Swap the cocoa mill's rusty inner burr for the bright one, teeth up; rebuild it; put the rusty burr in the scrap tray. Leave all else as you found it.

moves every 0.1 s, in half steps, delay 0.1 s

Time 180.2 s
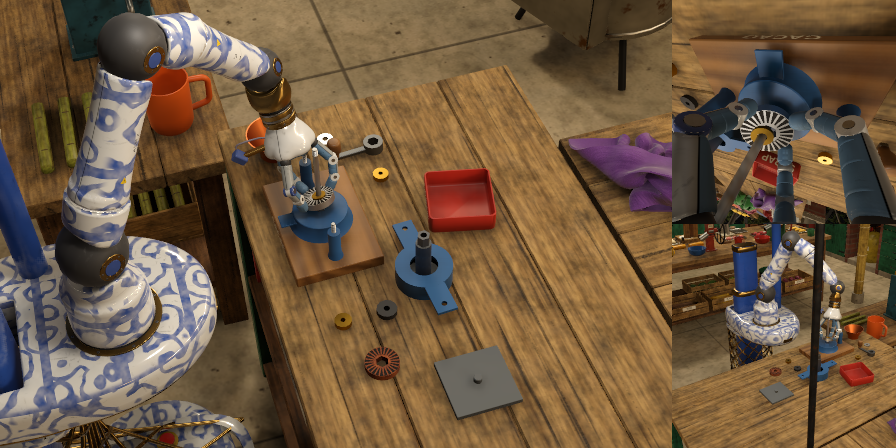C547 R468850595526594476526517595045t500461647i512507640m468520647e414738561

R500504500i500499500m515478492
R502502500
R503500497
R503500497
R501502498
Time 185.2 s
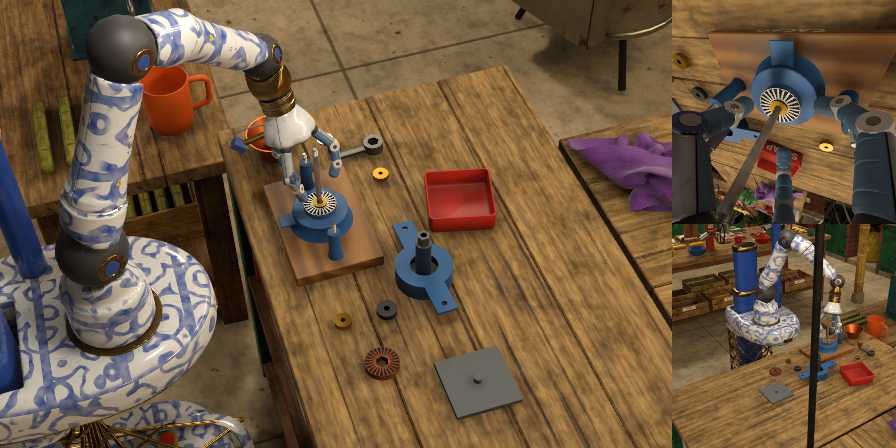C547 R468840594525594477525516595066t500459647i535520647m464521647e411735557

R512398491504500507500t500512500i489494500m511494500
R520400483506500509500t500503499i497498499m503498499
R529404476506500509500t500508498i491495497m510495497
R544418469506500509500t500503500i497498500m503498500
R556438461508500508500t500504499i495497499m505497499
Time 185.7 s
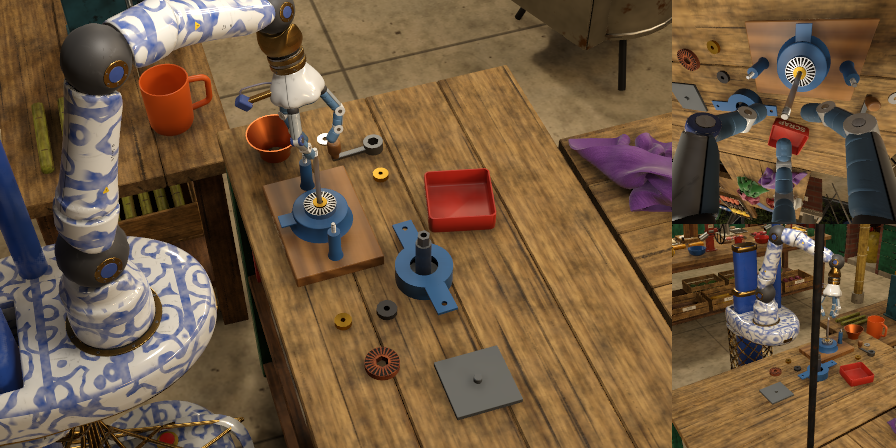C547 R473814590519597482524513596037t500473646i523513645m477514645e405731548

R572468451509500510500t500499501i501501501m499501501
R579496443509498510500t500502499i497498499m503498499
R583524442509498510500t500508498i491495497m509495497
R579540443509498510500t500499501i502501501m499501501
R577554446509500510500m496502502
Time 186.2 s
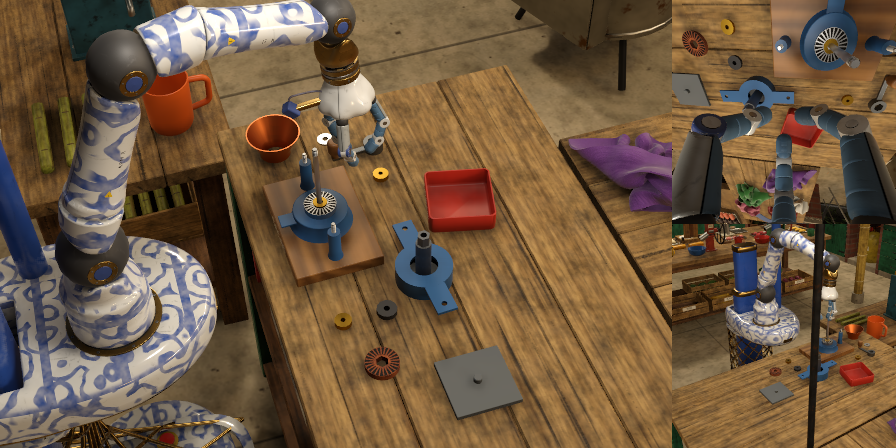C547 R492811577509599491522507597024t500479645i517510644m483510644e413733546

R572562449508500508500
R568568450508500506500
R563570453507500504500
R556570459505500505500
R550562467505498503500
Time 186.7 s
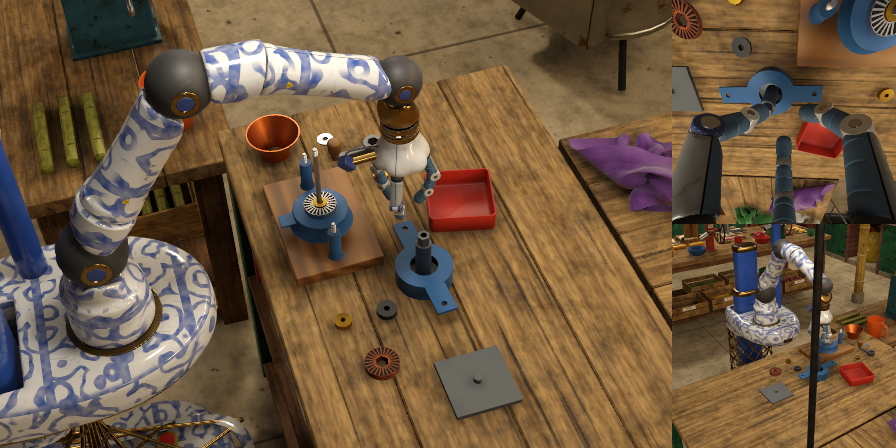C547 R510828564501600498522501598036t500474647i523513646m477513647e432742545

R535548477
R521532484502500500500
R509516494
hold
hold
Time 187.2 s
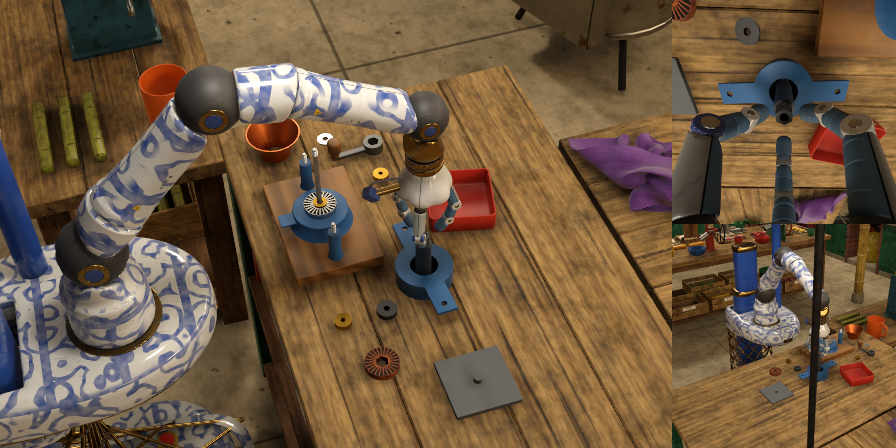C547 R517838560500600501521499598037t500474647i523513646m477513647e441748544

hold
hold
R500512500498498500500
R500524500498496500500
R500536500500496500500
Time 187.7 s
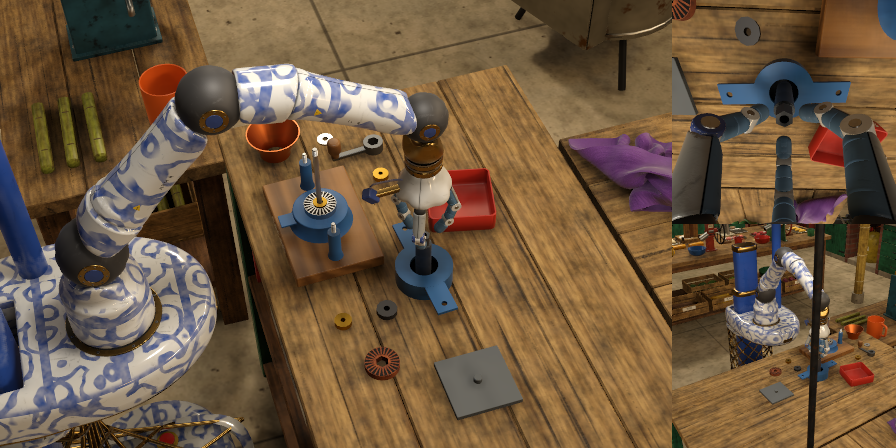C547 R516840560500600500520500598037t500474647i523513646m477513647e442749544

R500540498t500503500i498499500m502499500
R500534498t500509500i493496500m507496500
R498524500t500512500i490494500m510494500
R500510500t500503499i497498499m503498499
Rt500510495i488493493m513493493
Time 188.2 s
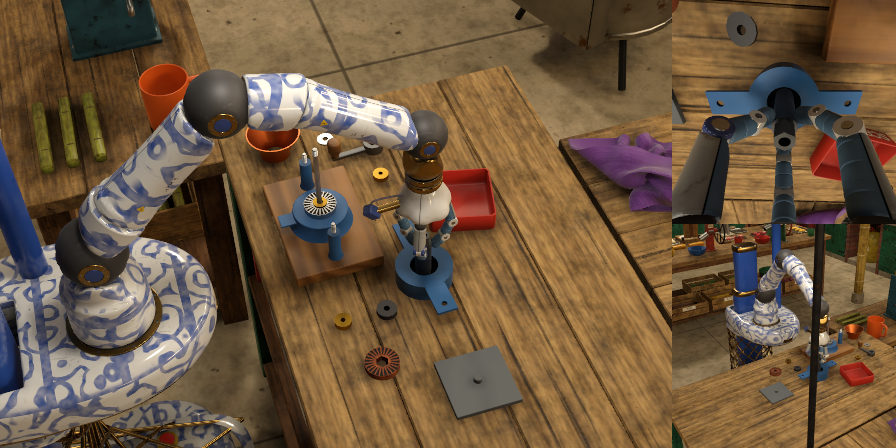C547 R516848559500600500519500598023t500482647i517510647m482510647e444751544

Rt500519489i478487485m523487484
Rt500524486i471483480m530483479
Rt500518490i478487486m523488486
Rt500516492i479488488m521489488
Ri479488487
hold
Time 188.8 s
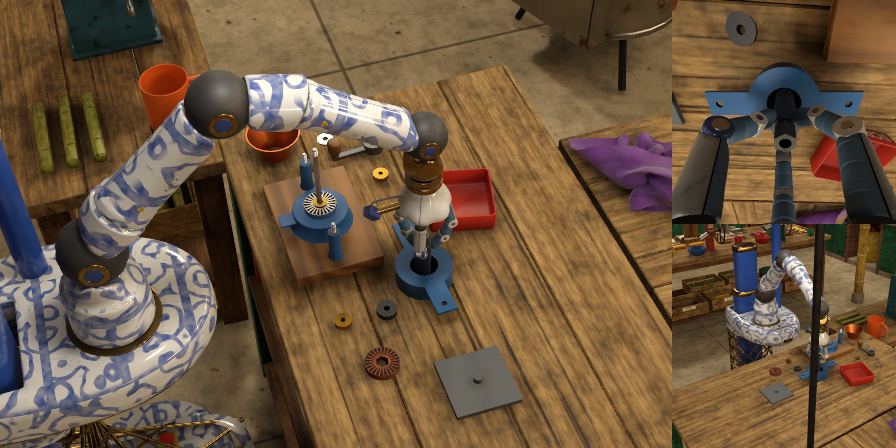C547 R516848559500600500519500598020t500483646i516509645m484508646e444751544

hold
R500496500
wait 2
R500492500i479487487m521489487
R500488500t500518491i477486486m523489486
R500484498t500520489i475485483m526487483
R500478498t500522487i472483480m528485480
R500466500t500523486i470483478m529484479
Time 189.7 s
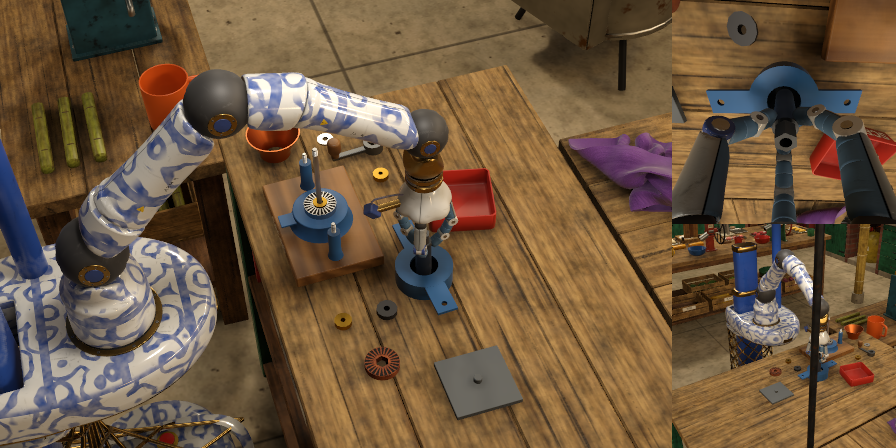C547 R517847559500600500519500598019t500484646i517509646m485509645e444750544

R498450500m528484479
R493434504
R486418510
R473406517
R463402524
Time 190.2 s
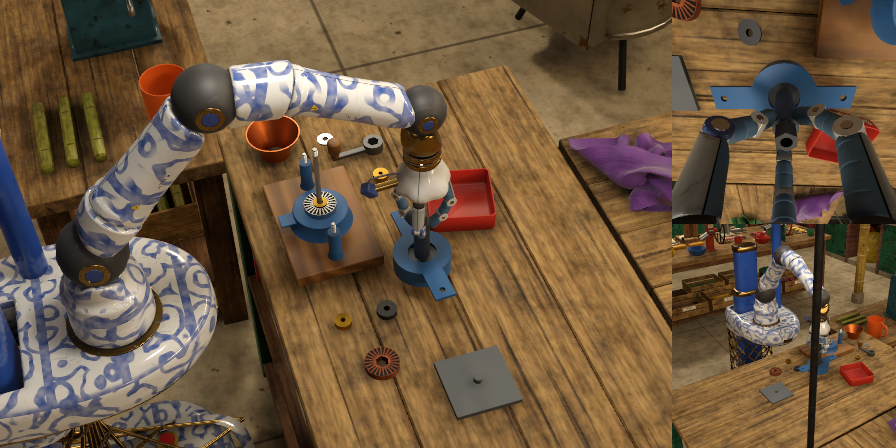C547 R515833560500600500519500598019t500484645i517509646m485509645e439747544

R454404530500502500500
R451410535
R445412536
R442416539500502502500
R438420540
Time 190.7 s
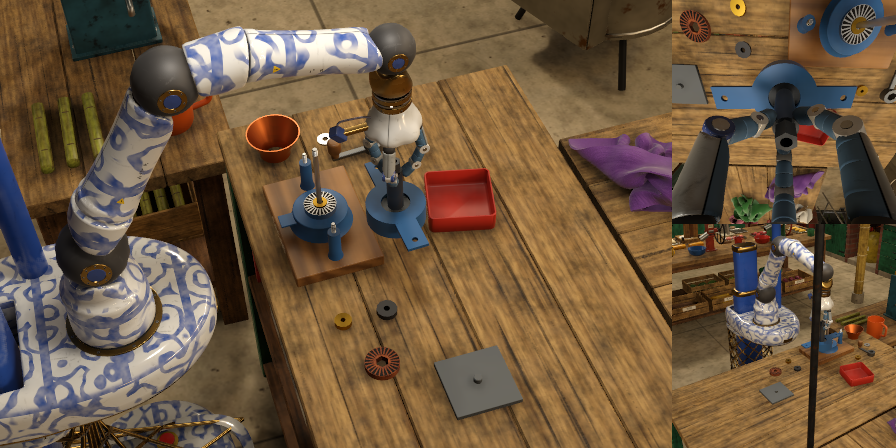C547 R504810568501600500520500598019t500484645i517509646m485509645e426738544

R438422542
R434426543
R431432546500502502500
R430442548
R433452546
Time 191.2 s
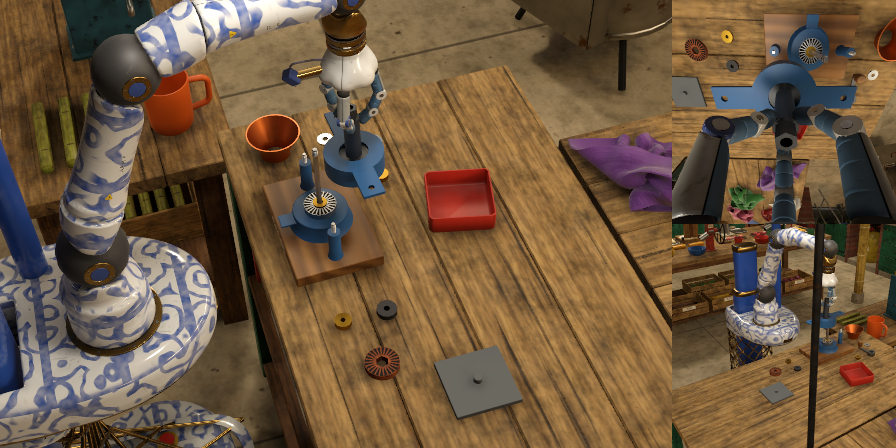C547 R487791580500600500521500598019t500484645i517509646m485509645e414733544

R442472539
R452492531
R468516522
R481532513i469483477
R491538506
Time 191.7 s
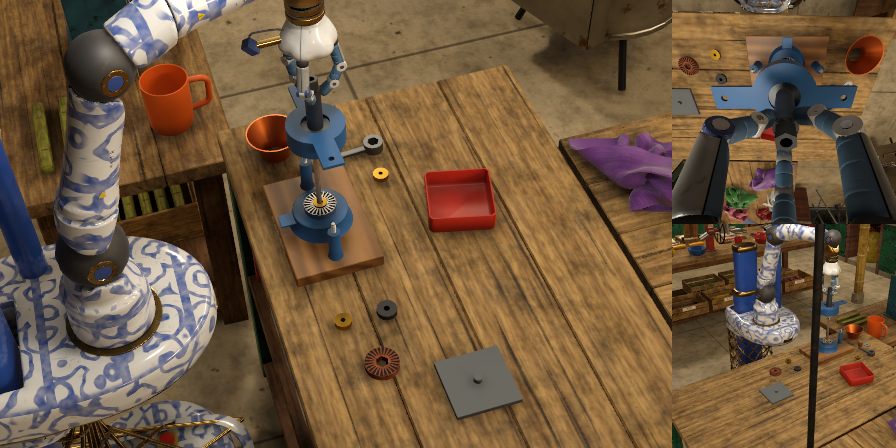C547 R473787589500600499522501598019t500484645i517509646m485509645e406731544

R496532501
R500518500
hold
hold
hold
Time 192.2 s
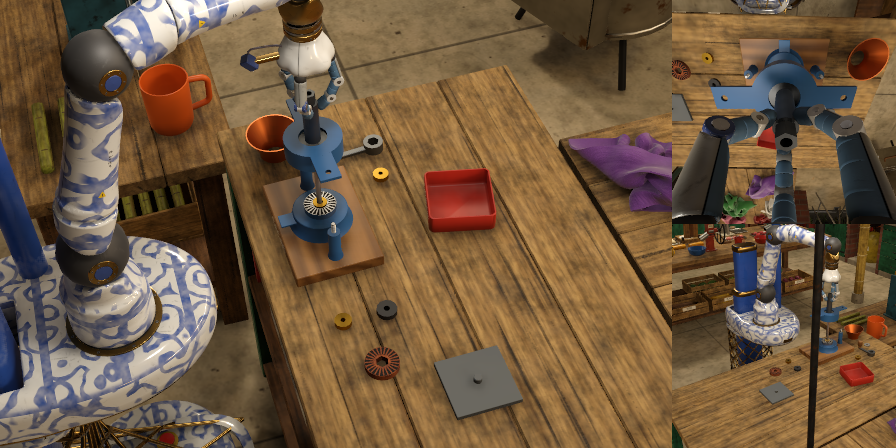C547 R472795590499600500522500598019t500484645i517509646m485509645e406731544

hold
hold
R501496498502502500500
R503498497502502501500
R501500498
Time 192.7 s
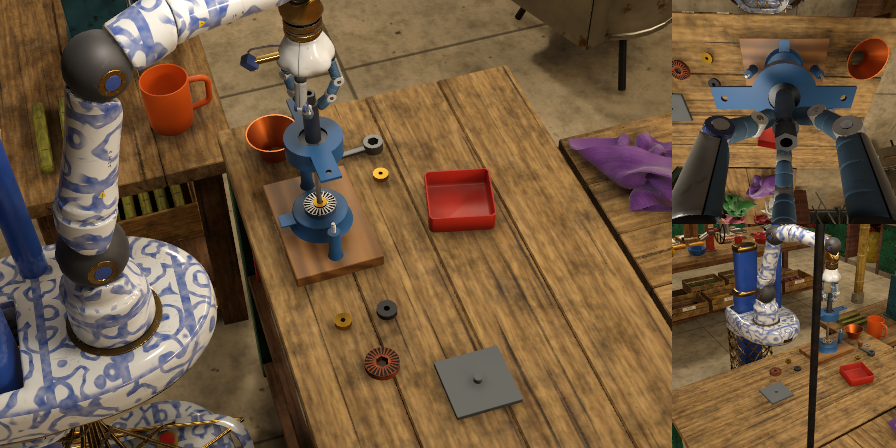C547 R473795590500600500522500598019t500484645i517509646m485509645e406731544

R500502500
R498504500
R500504500
R500504498
R500504498
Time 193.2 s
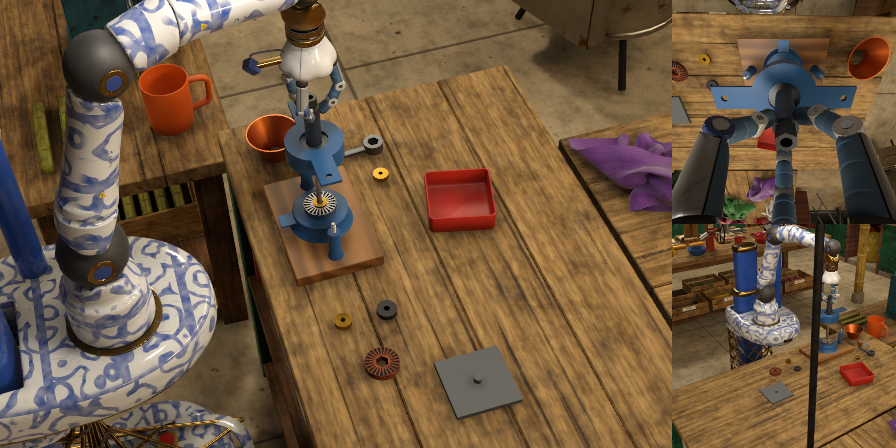C547 R473797590499600501522500597019t500484645i517509646m485509645e406731544

R498504500
R500504500
hold
R500496498t501522487i468484477m528484480
hold
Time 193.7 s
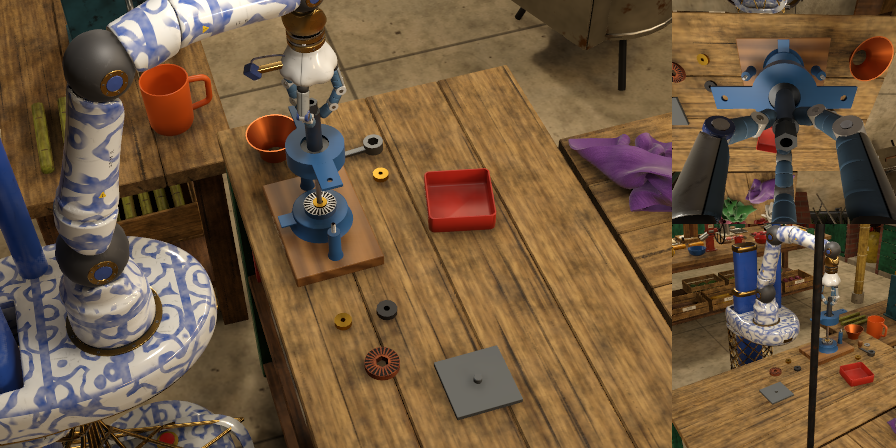C547 R473799590499600501522500597019t500484645i517509646m485509645e406731544

hold
hold
R500508500
R500524500
R500546500
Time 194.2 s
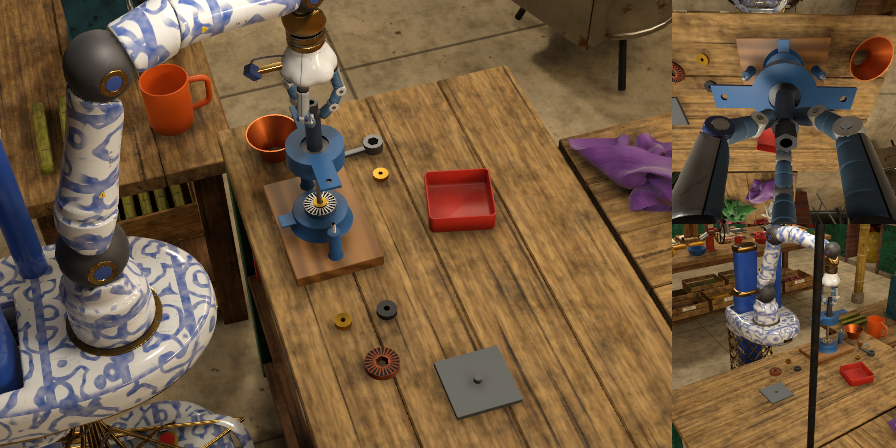C547 R473800590499600501522500597019t500484645i516509646m485508645e406731544

R500562500
R500570500
R500568500
R500552498
R500534498
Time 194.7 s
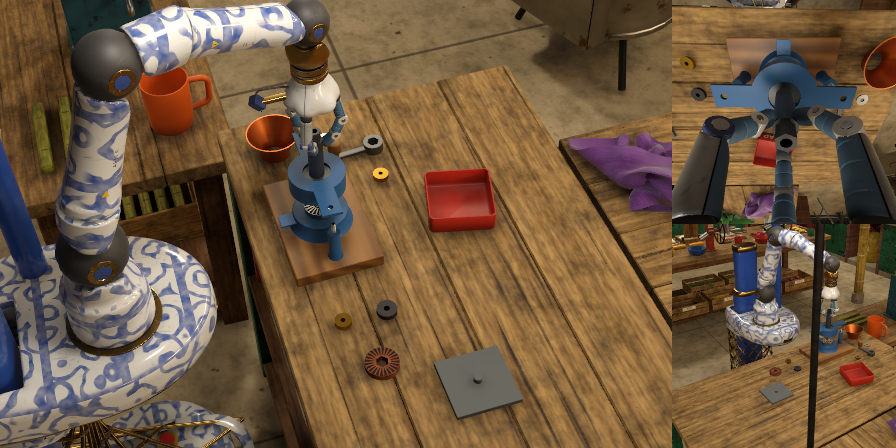C547 R473817590499600501522500597019t500484645i516509646m485508645e409732545

R500514500
hold
hold
hold
R500496498500498500500t501522487i469483476
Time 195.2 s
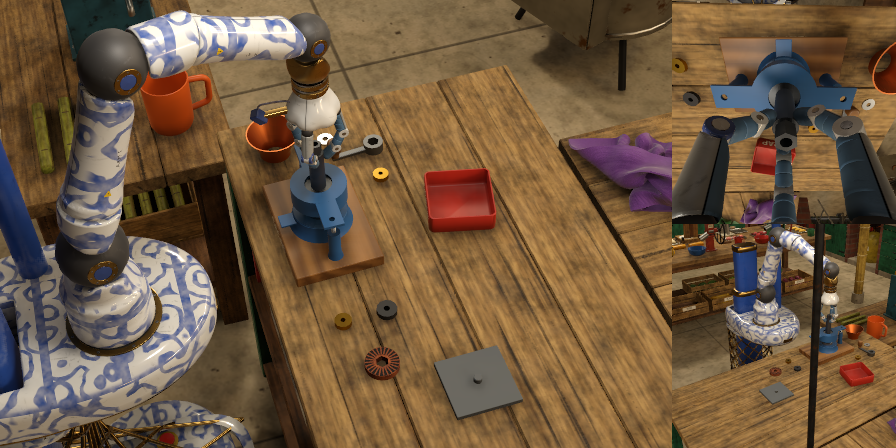C547 R473823590499600501522500597019t500484645i516509646m485508645e410733546

R500500498500494502500
R500504498t501522487m528485479
R500508500t501522487
R500512500t501522487m528485480
R500516500t501522487
